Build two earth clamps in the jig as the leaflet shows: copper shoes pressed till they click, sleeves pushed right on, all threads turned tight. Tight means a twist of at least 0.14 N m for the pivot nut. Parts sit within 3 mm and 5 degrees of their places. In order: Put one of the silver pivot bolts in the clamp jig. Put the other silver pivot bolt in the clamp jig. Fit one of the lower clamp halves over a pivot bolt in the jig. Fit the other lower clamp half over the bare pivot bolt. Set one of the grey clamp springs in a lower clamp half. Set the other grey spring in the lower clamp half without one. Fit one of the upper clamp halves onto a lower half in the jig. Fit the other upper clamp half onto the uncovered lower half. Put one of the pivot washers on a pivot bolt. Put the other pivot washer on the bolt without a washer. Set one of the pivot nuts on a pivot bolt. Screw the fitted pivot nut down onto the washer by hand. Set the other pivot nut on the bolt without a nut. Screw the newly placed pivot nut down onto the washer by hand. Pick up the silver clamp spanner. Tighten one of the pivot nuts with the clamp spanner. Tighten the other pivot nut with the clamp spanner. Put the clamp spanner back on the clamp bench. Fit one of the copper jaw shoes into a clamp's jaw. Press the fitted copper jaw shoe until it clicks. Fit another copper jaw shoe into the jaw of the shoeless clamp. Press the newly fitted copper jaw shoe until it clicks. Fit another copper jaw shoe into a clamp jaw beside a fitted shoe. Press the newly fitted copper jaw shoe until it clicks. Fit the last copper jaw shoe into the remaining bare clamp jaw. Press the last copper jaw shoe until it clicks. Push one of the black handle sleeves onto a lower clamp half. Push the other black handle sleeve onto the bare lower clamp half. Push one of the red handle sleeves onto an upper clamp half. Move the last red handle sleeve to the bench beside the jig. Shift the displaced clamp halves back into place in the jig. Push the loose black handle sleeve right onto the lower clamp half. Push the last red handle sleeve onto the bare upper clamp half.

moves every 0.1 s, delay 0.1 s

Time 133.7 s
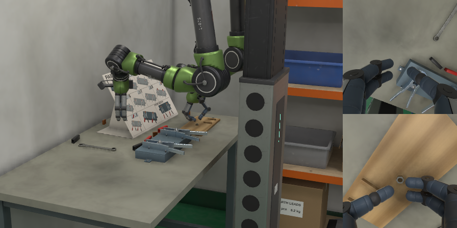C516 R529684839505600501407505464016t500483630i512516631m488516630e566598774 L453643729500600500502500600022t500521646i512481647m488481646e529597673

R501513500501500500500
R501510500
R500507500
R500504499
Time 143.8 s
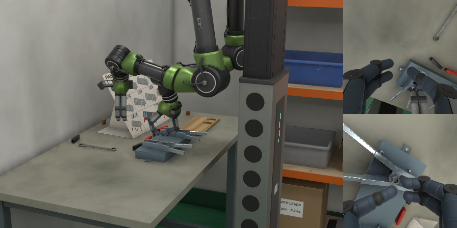C516 R487668745467594496417468454006t500488629i512511630m488511630e563599786 L452643729500600500502500600022t500521646i512481647m488481646e529597673

R500501500517436496500
R499499500517435494500
R499498499517435492500t500501500m500499500
R498498499516434491500
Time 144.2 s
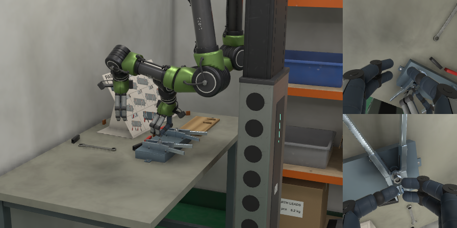C516 R486669745476597492464483408005t500489629i512511630m488511630e561599785 L453643729500600500502500600022t500521646i512481647m488481646e529597673

R498497499514434490500
R499497500512434489500t500500501i500499501
R499497500509435488500
R499497500507435488500
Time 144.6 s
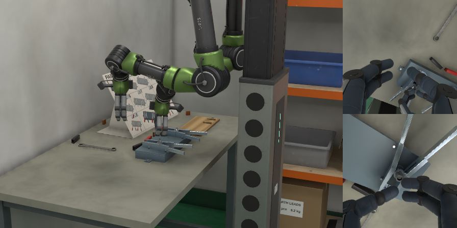C516 R486668745494600495539498408003t500489629i512510630m488510630e562599786 L453643729500600500502500600022t500521646i512481647m488481646e529597673

R499497499504435488500
R499497499501435488500
R499499499499437488500
R498500499496439489500
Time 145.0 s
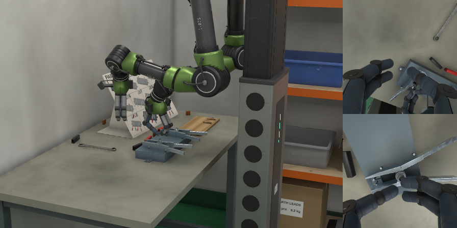C516 R486667744513599502594488469003t500489630i512510631m488510630e565598787 L453643729500600500502500600022t500521646i512481647m488481646e529597673

R498504499495448492500
R498509500495462494500
R499510500497477497500
R500507500498488499500
